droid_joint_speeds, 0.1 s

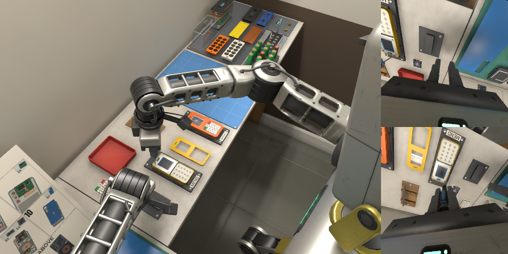R joints 95 1 -85 62 -88 97 -162, 499 37 108, 0 0 -100, -70 72 0, 16. L joints 115 48 -118 117 91 -66 80, 428 177 61, 20 -7 -98, -22 97 -11, 20. Torso joints 304. Base. Camera 160 307 759, 38 -48 -79, -76 -65 3

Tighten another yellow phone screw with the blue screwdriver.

[-0.06, 0.01, -0.03, 0.00, -0.03, -0.05, 0.11, 1.00, -0.01, -0.01, 0.00, -0.02, 0.01, 0.00, -0.01, 0.81, 0.000, 0.000, 0.000, 0.00]
